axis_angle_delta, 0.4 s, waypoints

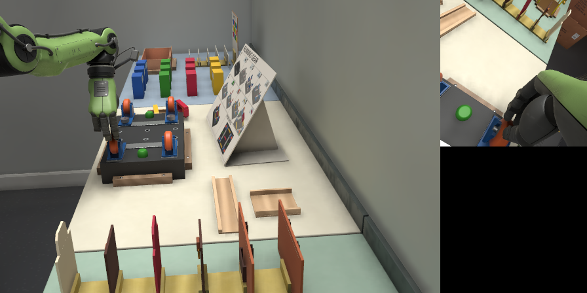R 509 -301 130, 24 10 -97, -91 -33 -26, 7, tips 15 36 125, 24 58 125, 6 57 124, -10 40 66. Base. Camera -496 -874 566, 88 26 -39, 27 -96 -3

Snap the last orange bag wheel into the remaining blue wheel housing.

position: -0.3 0.2 -1.8; rotation: 0.51 0.86 0.01 1.0; gripper: 0.7; thumb: 0.0 0.0 0.0; index: 0.0 0.0 0.0; middle: 0.0 0.1 0.1; ring: 0.0 0.0 0.0
base: 0.0 0.0 0.0
